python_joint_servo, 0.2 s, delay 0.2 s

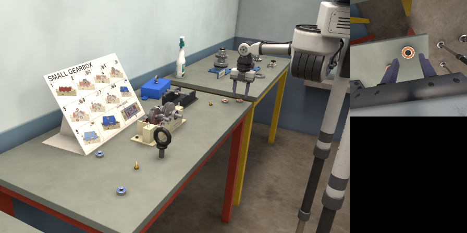R joints 111 88 -98 94 87 -82 -100, 478 -482 45, 0 0 -100, -99 11 0, 48. Torso joints 588. Base. Camera 360 1086 569, 25 -88 -40, -96 -29 5
arm.servo_j([1.935, 1.531, -1.712, 1.646, 1.522, -1.429, -1.744])
arm.gripper.move(0.048)
torso.move(0.588)
base.move(0.000, 0.000, 0.000)

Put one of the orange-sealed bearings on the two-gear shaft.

arm.servo_j([1.934, 1.521, -1.721, 1.645, 1.506, -1.420, -1.740])
